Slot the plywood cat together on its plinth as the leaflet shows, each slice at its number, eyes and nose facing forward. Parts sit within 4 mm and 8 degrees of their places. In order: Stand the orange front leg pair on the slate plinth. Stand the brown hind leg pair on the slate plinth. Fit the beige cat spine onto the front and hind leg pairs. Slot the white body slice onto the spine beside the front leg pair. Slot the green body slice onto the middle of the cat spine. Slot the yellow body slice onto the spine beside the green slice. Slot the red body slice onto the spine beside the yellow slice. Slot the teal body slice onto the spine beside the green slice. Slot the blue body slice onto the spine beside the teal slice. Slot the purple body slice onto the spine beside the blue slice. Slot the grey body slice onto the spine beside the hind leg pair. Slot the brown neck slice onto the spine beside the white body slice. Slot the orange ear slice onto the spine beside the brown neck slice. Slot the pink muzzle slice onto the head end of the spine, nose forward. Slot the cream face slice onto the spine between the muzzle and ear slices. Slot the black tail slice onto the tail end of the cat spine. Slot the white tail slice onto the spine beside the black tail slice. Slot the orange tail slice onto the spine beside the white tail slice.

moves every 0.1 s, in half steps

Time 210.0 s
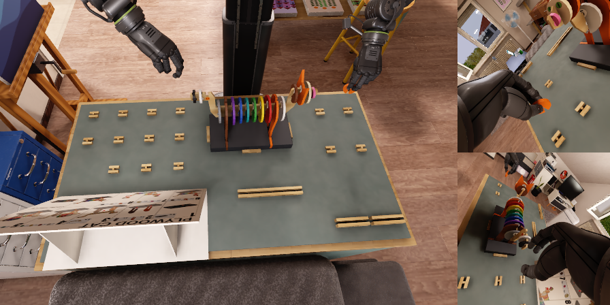C563 R464609361502600499588498453030t512518604i520560605m505560605r492534555l482533549e401563433 L593637377499600490522510597001t513468604i520454606m506454605r492466549l482467544e650558445

R447500520501536503500 L430398487499536502500
R457502517501530503500 L429398489500536500500
R467502513501524503500 L429400489500536500500
R477500510502516501500 L429400489500536500500
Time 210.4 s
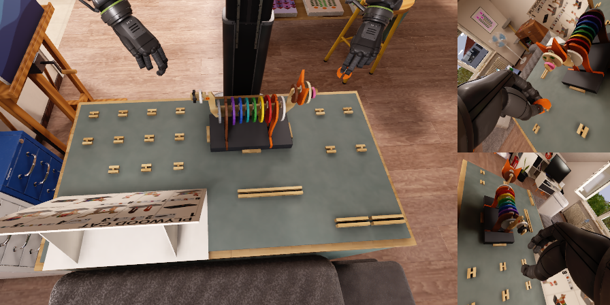C563 R455610364500600500577499436030t512518604i520560605m505560605r492534555l482533550e398560441 L580618374497600491543510590001t513468604i520454606m506454605r492466548l482466543e650556442

R487498506502510501500 L428400486500534500500e488482450
L423404487502534501500e481486439
L416420484502536501500e472490424
L403442483499536502500e463502414
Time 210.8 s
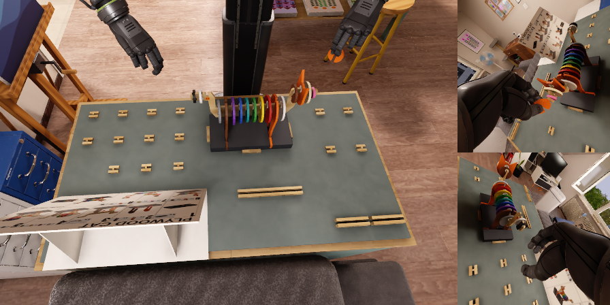C563 R454609365500600500574500433030t512518604i520560605m505560605r492534555l482533550e397559442 L566601371495600492562509578001t513468604i520454606m506454605r492466548l482466543e646553432

L392470481499536502500e446506399
L385494480499534502500
L381508479500534500500
L380512478500534500500
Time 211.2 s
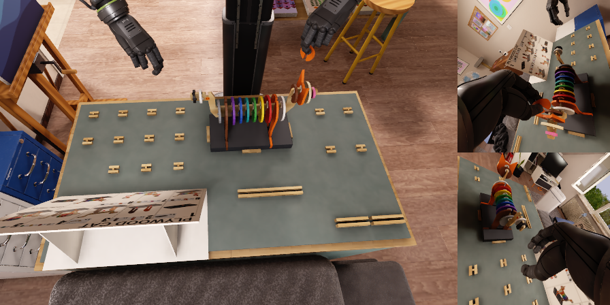C563 R454609365500600500574500433030t512518604i520560605m505560605r492534555l482533550e397559442 L545598367493600494578509562001t513468604i520454606m506454605r492466548l482466543e636555414

L380514478499534502500
L380514478499534502500
L380514478499534502500
L380514478499534502500e394506432
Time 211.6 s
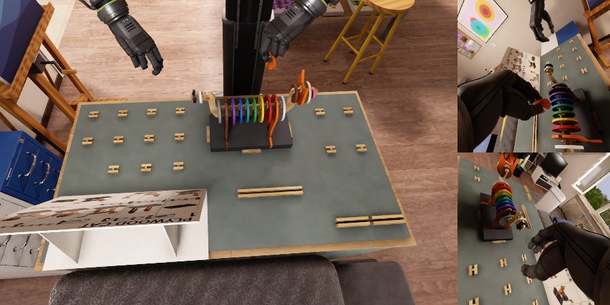C563 R454609365500600500574500433030t512518604i520560605m505560605r492534555l482533550e397559442 L523601362492600496589509544001t513468604i520454606m506454605r492466548l482466543e619558398

L380516478499536502500e390508441
L381516479499534502500
L386520478497534501500
L392524479497532501500
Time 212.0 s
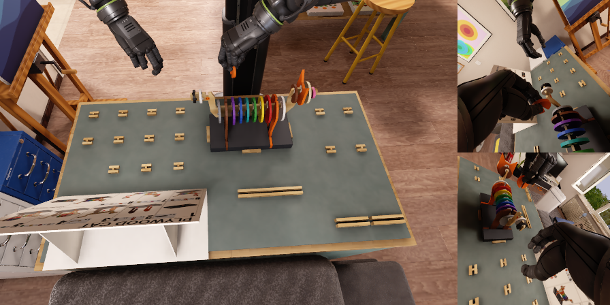C563 R453610365500600500574500433030t512518604i520560605m505560605r492534555l482533550e397559442 L501604358492600498597509523001t513468604i520454606m506454605r492466548l482466543e598560388

L412532484499528502500
L433536489499522502500
L464538494499514502500
L486534497t503487495i499507497r500499499l500499499
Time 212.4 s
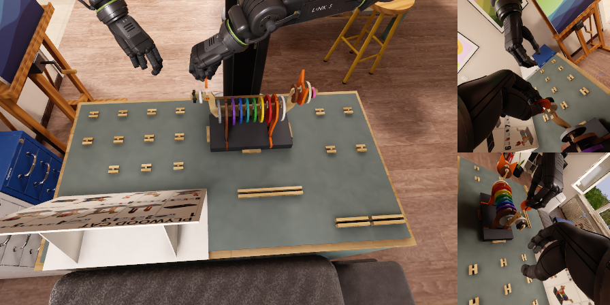C563 R453610365500600500574500433030t512518604i520560605m505560605r492534555l482533550e397559442 L487610355491600499599509508001t513468604i520454606m506454605r492466548l482466543e583565386

L500522500
hold
L504502501498500499500
hold
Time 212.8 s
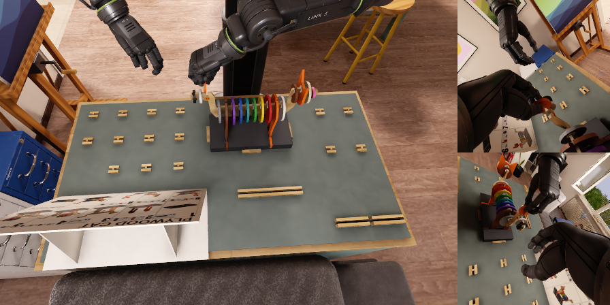C563 R454609365500600500574500433030t512518604i520560605m505560605r492534555l482533550e397559442 L487613355491600499599509507001t513468604i520454605m506454605r492465547l482465542e582567386

hold
hold
hold
R506498502 L506498502
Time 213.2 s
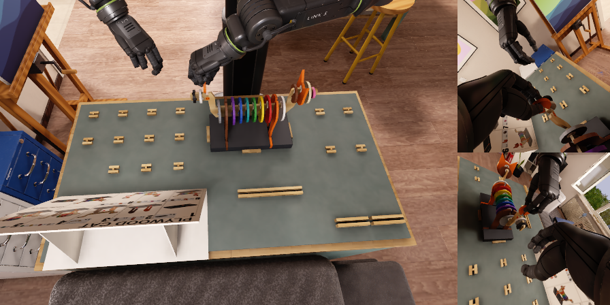C563 R453610365500600500574500433030t512518604i520560605m505560605r492534555l482533550e397559442 L487613355491600499599509507001t513468604i520454605m506454605r492465547l482465542e581567386

R507498503 L507498503
hold
hold
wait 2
L502500501499500497500
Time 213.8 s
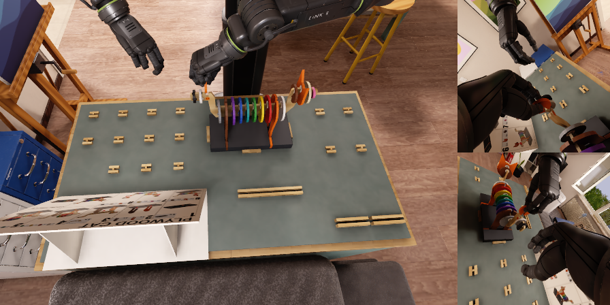C563 R454609365500600500574500433030t512518604i520560605m505560605r492534555l482533550e397559442 L487613355491600499599509507001t513468604i520454605m506454605r492465547l482465542e582567386

L504502500499500493500
L504504500
L504508501
L501510503
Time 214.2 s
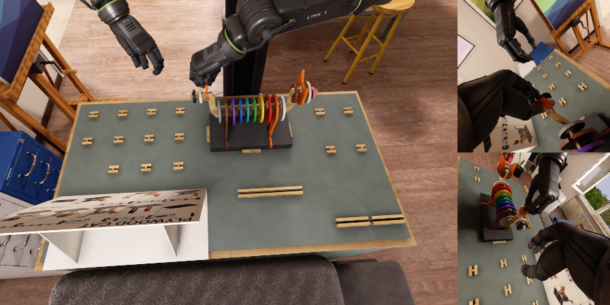C563 R454609365500600500574500433030t512518604i520560605m505560605r492534555l482533550e397559442 L488613355494600498600506507001t513468604i520454605m506454605r492465547l482465542e581566386

L503510503
L503510503
L503510503
L501512503
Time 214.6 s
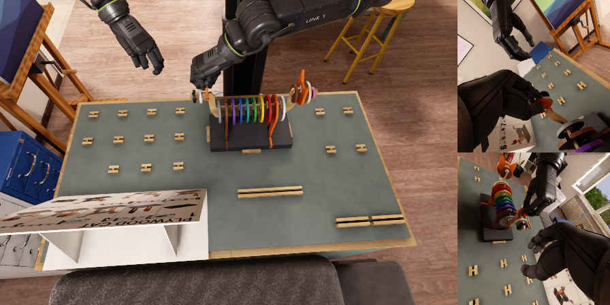C563 R454609365500600500574500433030t512518604i520560605m505560605r492534555l482533550e397559442 L488616355494600498600506507001t513468604i520454605m506454605r492465547l482465542e581567386

L501512503
L503512503
L503510503e496502500
L504510501e496502500
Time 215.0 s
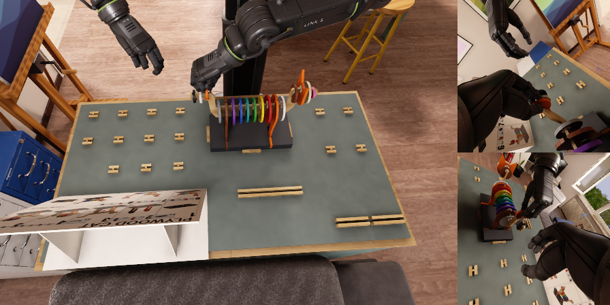C563 R454609365500600500574500433030t512518604i520560605m505560605r492534555l482533550e397559442 L488618355494600498600506507001t513468604i520454606m506454605r492465547l482465542e581569387

L502508501e496500500
L501506503
hold
hold
